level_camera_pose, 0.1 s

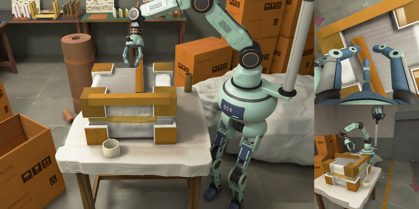R -128 627 1379, -7 87 -49, -66 33 67, 35, tips 0 -25 146, 22 13 147, -22 13 147. Base. Camera 884, -1 54 84, 100 1 0
R468657595493587451434533567035t500500500i500500500m500500500 B500500500

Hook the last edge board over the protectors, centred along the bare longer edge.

R470656603492593463420517558035i501500500m499501500
